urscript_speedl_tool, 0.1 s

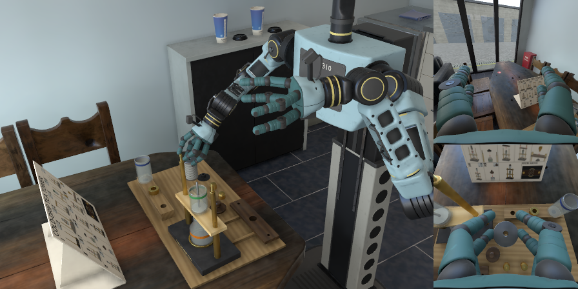R -145 755 1194, -62 71 -32, -45 0 89, 32, tips 18 -24 131, 19 24 131, -19 28 132, -19 -28 132. L 49 347 724, -99 7 -11, -11 -2 99, 112, tips 19 66 131, 19 -66 131, -19 -66 131, -19 66 131. Base. Camera 992, -3 51 86, 100 6 0

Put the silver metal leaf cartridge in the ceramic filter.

speedl(in_tool([0.142, -0.180, -0.081, 0.23, -0.01, -0.27]), a=5) # right
rq_move(182) # right
set_thumb([0.000, 0.000, 0.000]) # right
set_index([0.000, 0.000, 0.000]) # right
set_middle([0.000, -0.010, -0.005]) # right
set_ring([0.000, 0.011, -0.005]) # right
speedl(in_tool([0.000, 0.000, 0.000, 0.00, 0.00, 0.00]), a=5) # left
rq_move(0) # left
set_thumb([0.000, 0.000, 0.000]) # left
set_index([0.000, 0.000, 0.000]) # left
set_middle([0.000, 0.000, 0.000]) # left
set_ring([0.000, 0.000, 0.000]) # left
set_base([0.000, 0.000, 0.00])
